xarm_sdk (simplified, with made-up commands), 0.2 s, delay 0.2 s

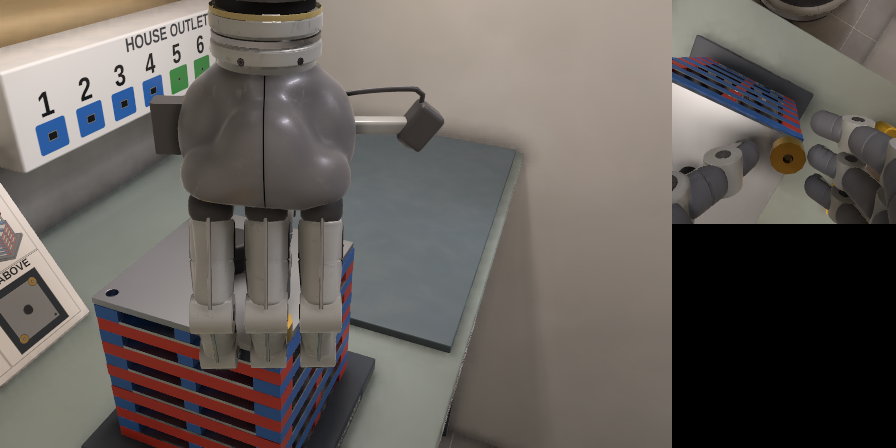R 481 287 200, 0 0 -100, -62 79 0, 40, tips 0 -33 176, 30 30 178, 0 30 178, -30 30 178. Base. Camera 270 530 462, 47 -72 -51, -82 -57 4
arm.set_servo_cartesian([480.7, 287.2, 200.1, 180.0, 0.0, -141.8])
arm.set_gripper_position(221)
arm.move_thumb(0.0, -32.8, 175.5)
arm.move_index(30.3, 29.8, 177.9)
arm.move_middle(0.0, 30.1, 177.8)
arm.move_ring(-30.3, 30.1, 178.2)
base.move(0.0, 0.0, 0.0)

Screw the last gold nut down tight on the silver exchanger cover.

arm.set_servo_cartesian([481.2, 289.8, 200.3, 180.0, 0.1, -94.5])
arm.set_gripper_position(198)
arm.move_thumb(0.0, -29.8, 175.5)
arm.move_index(30.3, 25.8, 177.9)
arm.move_middle(0.0, 26.1, 177.8)
arm.move_ring(-30.3, 26.1, 178.2)
base.move(0.1, 0.0, 0.0)
